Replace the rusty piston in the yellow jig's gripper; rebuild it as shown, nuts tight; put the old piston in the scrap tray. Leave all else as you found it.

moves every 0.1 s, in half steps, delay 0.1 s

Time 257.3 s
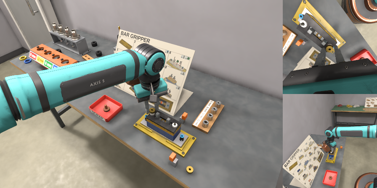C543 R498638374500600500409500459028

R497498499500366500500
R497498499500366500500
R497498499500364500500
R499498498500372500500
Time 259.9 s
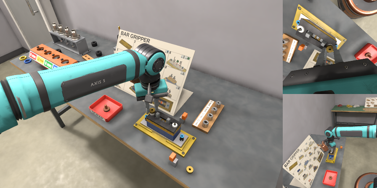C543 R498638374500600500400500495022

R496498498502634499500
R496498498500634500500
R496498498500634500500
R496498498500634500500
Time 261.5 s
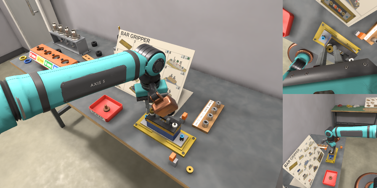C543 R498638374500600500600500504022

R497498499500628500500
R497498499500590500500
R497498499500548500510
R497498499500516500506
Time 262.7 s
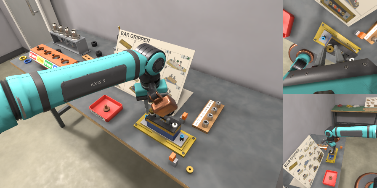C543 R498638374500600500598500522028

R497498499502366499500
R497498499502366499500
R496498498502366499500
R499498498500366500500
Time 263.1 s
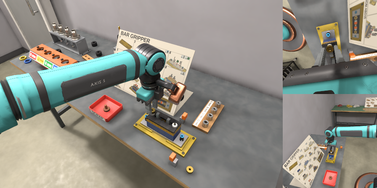C543 R498638374500600500553500585028

R499498498500366500500
R497498499500366500500
R497496499502366499500
R496496498502366499500
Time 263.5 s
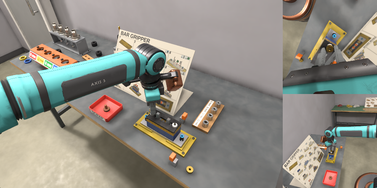C543 R498638374500600499478500597028

R499496498502366499500
R499498498500366500500
R497498499500366500500
R497498499500366500500
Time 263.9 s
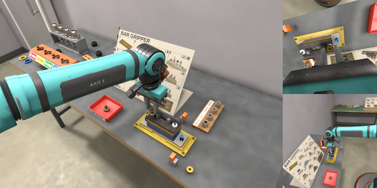C543 R498638374500600500415500553028

R497498499500364500500
R499496498500364500500
R499498498500366500500
R499498498500366500500
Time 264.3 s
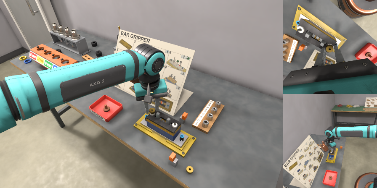C543 R498638374501600500403501477028

R497500499498374501500
R497500499498410501500
R497498499498452501500
hold
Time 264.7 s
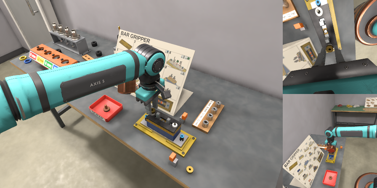C543 R498638374500600500437500422028

R497498499500496500500
R497498499
R499498498500500500472
hold
hold
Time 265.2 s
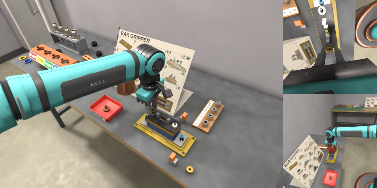C543 R498638374500600500440500420028

hold
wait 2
R497498499500542500500
R497498499500584500500
R497498499500618500500
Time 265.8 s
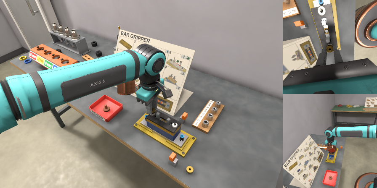C543 R498638374500600500437500423022

R497498499500626500500
R497498499500628500500
R497498499502628499500
R496498498502630499500
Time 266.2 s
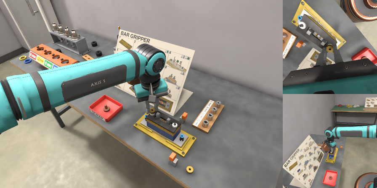C543 R498638374500600500402500482022

R496498498500630500500
R496498498500630500500
R496498498500630500500
R496496498500630500500
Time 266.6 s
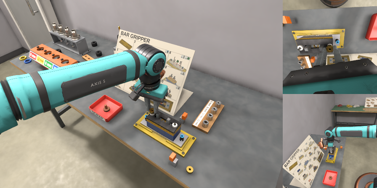C543 R498638374500600500416500555022

R496496498500630500500
R496496498500628500500
R496496498500628500500
R496496500500628500500
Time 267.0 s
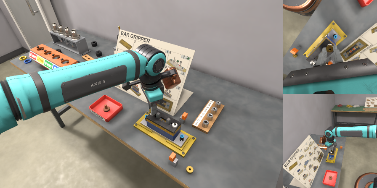C543 R498639374500600500477500597022

R496496500500630500500
R496496500500630500500
R496496500500630500500
R496496500500630500500
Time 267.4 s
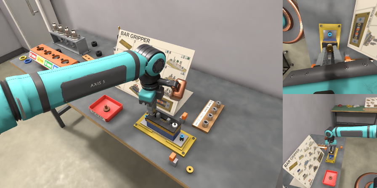C543 R498639374500600500550500586022

R496496500500628500500
R496496500500616500500
R496496500500602500500
R497496499500594500500
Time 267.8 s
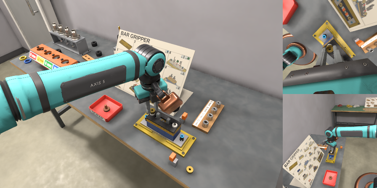C543 R498639374500600500595500530022

R497496499500590500500
R497496499500590500500
R497496499500586500500
R497496499500562500500
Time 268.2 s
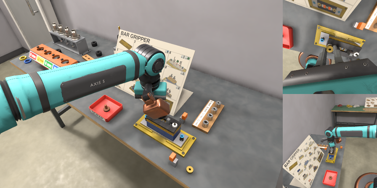C543 R498639374500600500598500479022

hold
R497496499501514502500
hold
hold
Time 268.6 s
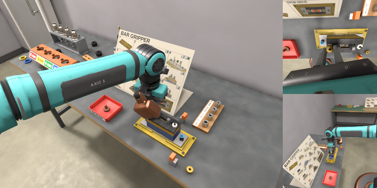C543 R498639374500600500589500454023

hold
R497496499500504500510
R497496499500504500505
hold
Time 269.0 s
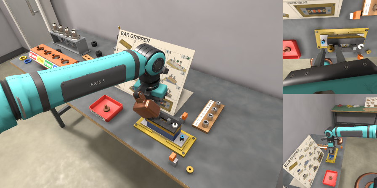C543 R498638375500600500588500453033

hold
hold
hold
R498486497502496499500
R502474492502490499508
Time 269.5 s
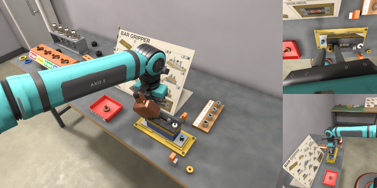C543 R498638374500600500588500452028

R516470467500468500500
R532478444500440500500
R547488419500414500500
R555494404500400500500
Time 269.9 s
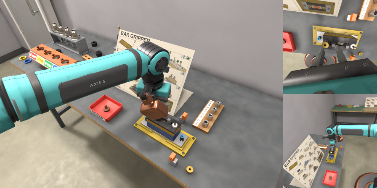C543 R502635369500600500596500473036

R558496398499392498500
R560498394499388498500
R560500394499388498500
R560502394499388498500
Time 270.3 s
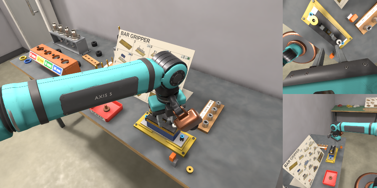C543 R512634352499600500594500535036

R561512396501388497500
R561530396501388497500
R556554402499396498500
R546580417499414498500
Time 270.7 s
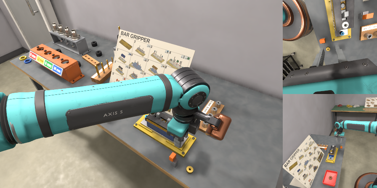C543 R522638335500600501553499585036

R534592440499436498500
R520592463499460498500
R508576479499480498500
R501554490499492498500
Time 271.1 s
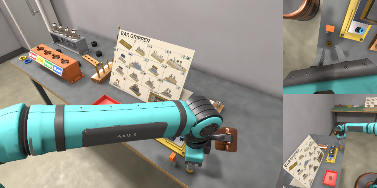C543 R528653325500600500520500598036

R500532496
hold
R497504499500500500500
hold
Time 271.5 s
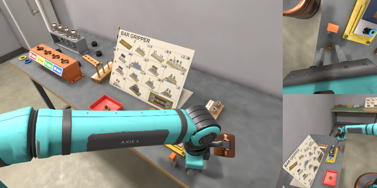C543 R528659324500600500518500598036

hold
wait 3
R499508498
R499518498
R499524498
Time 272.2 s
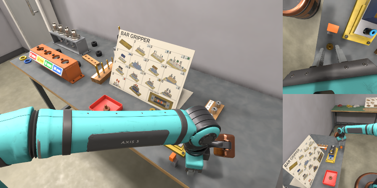C543 R528659324500600500518500598036

R497520499
R497512499
hold
hold
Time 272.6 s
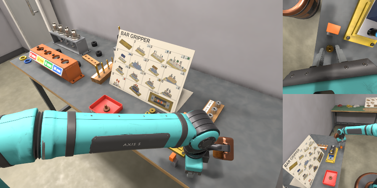C543 R528663324500600500518500598036

R497498499500500500464
hold
hold
hold
